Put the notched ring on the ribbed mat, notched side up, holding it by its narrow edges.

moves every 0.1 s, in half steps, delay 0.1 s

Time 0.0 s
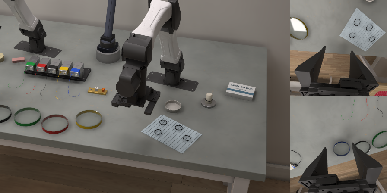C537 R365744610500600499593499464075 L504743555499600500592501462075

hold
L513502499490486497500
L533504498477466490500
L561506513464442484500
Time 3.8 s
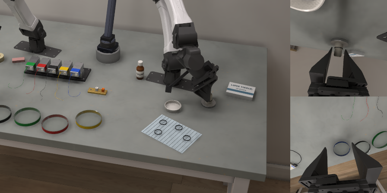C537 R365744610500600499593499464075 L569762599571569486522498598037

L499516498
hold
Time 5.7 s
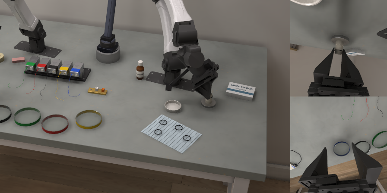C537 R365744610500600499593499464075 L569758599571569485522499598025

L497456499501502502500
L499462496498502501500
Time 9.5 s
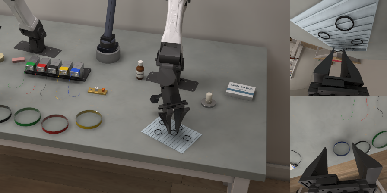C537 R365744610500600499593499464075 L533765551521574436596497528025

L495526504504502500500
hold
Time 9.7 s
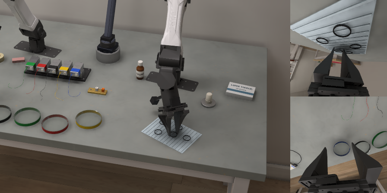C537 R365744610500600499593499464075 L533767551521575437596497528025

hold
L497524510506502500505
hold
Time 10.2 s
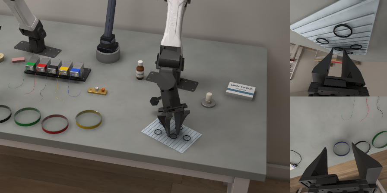C537 R365744610500600499593499464075 L533767551521575437596497528030

L497520510
L497504508
L498486507
L500466511503500497500
L503448518500496494506
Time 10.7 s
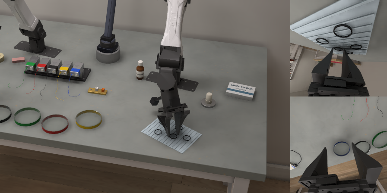C537 R365744610500600499593499464075 L533767551521575437596496528030

L502434533494496490500
L500426545487496488520
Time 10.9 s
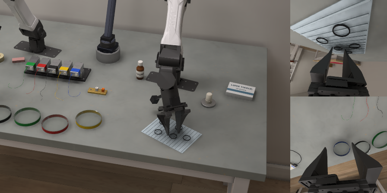C537 R365744610500600499593499464075 L533765553521576438596495528036

L498422550479496489500
L495430553477496490515
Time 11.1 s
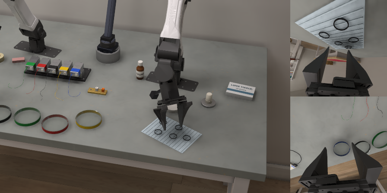C537 R365744610500600499593499464075 L532759554522572435596495527054

L495452553482496492500
L497470546487498494500
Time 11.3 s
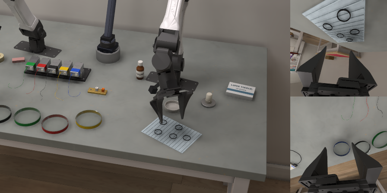C537 R365744610500600499593499464075 L531752556523566429596496527069

L500486534
hold
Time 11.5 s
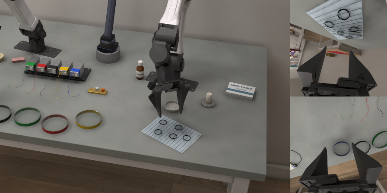C537 R365744610500600499593499464075 L530749558523563426596497527069

hold
hold
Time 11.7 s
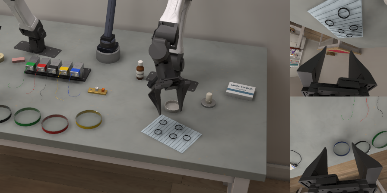C537 R365744610500600499593499464075 L530748559523562425596497527069

hold
hold
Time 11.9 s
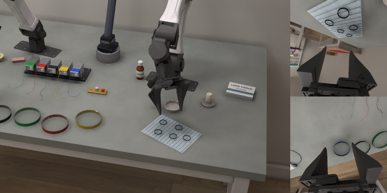C537 R365744610500600499593499464075 L530748559524562425596497528069

hold
hold
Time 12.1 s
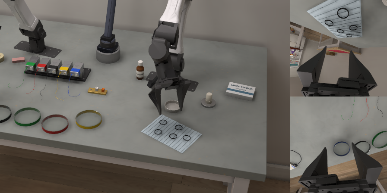C537 R365744610500600499593499464075 L530748559524562425596497528069

hold
hold
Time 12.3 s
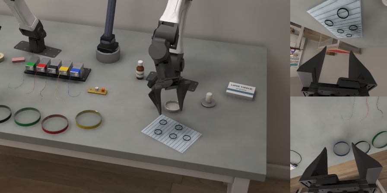C537 R365744610500600499593499464075 L530748559524562425596497528069

hold
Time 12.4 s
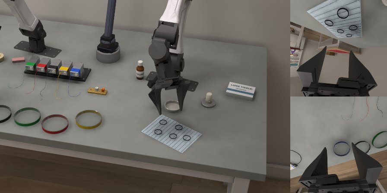C537 R365744610500600499593499464075 L530748559524562425596497528069

hold
hold
hold
hold
hold
hold
hold
hold
hold
hold
hold
hold
hold
hold
hold
hold
hold
hold
hold
hold
hold
hold
hold
hold
hold
hold
hold
hold
hold
hold
hold
hold
hold
hold
hold
hold
hold
hold
hold
hold
hold
hold
hold
hold
hold
hold
hold
hold
hold
hold
hold
hold
hold
hold
hold
hold
hold
hold
hold
hold
hold
hold
hold
hold
hold
hold
hold
hold
L504510511
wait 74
done
